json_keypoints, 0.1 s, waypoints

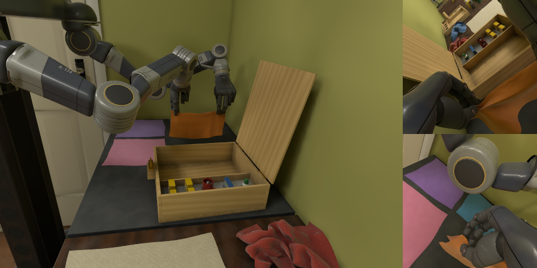R 426 192 183, 1 0 -100, -27 96 0, 5, tips 17 35 123, 23 64 124, 6 46 125, -10 43 56, -22 41 51. L 597 237 185, 1 0 -100, -27 96 0, 0, tips 16 -44 122, 24 -55 125, 5 -54 124, -10 -43 56, -22 -42 51. Base. Camera 579 -656 469, -5 91 -40, 100 8 5
{"right": {"points": [425.3, 192.5, 303.2, 429.2, 180.3, 183.3, 422.5, 204.1, 183.2], "thumb": [16.7, 35.3, 123.3], "index": [23.2, 63.9, 124.1], "middle": [6.5, 46.2, 125.1], "ring": [-10.4, 42.7, 55.9], "little": [-21.9, 41.4, 51.0]}, "left": {"points": [596.6, 236.7, 304.9, 594.5, 246.3, 184.9, 599.9, 227.1, 184.9], "thumb": [15.7, -44.3, 122.3], "index": [23.6, -55.4, 125.3], "middle": [5.3, -53.5, 124.1], "ring": [-9.8, -43.4, 55.8], "little": [-22.3, -41.6, 50.7]}, "base": [0.0, 0.0, 0.000]}

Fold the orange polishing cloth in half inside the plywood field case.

{"right": {"points": [415.9, 169.7, 314.6, 418.7, 159.6, 194.7, 413.5, 179.0, 194.6], "thumb": [16.3, 40.8, 121.8], "index": [23.2, 64.3, 124.0], "middle": [5.8, 42.0, 122.9], "ring": [-10.2, 42.3, 56.0], "little": [-21.4, 41.4, 50.9]}, "left": {"points": [587.7, 215.0, 316.1, 585.2, 224.4, 196.0, 590.5, 205.1, 196.1], "thumb": [17.3, -61.0, 114.5], "index": [21.1, -43.9, 120.4], "middle": [5.1, -43.8, 119.0], "ring": [-9.9, -43.6, 55.6], "little": [-22.0, -41.6, 50.7]}, "base": [-0.4, -0.2, 0.000]}
